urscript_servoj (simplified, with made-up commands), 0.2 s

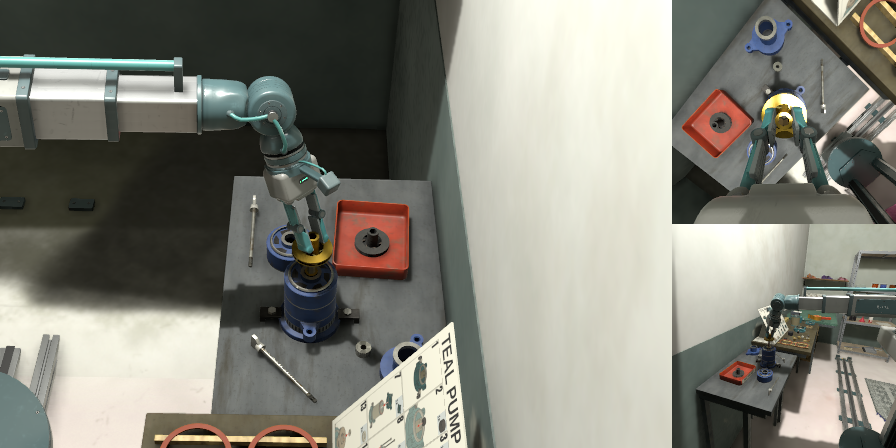R joints -6 86 93 93 -20 -72 -125, 756 -4 166, 28 -29 -91, -72 -70 0, 19. Torso joints 706. Base. Camera 745 -977 1252, 3 68 -73, 100 0 4
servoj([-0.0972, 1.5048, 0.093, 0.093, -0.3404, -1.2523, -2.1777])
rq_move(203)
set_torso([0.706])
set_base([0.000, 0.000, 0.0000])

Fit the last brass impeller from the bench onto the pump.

servoj([-0.0987, 1.4830, 0.093, 0.093, -0.3436, -1.2324, -2.1682])
rq_move(255)
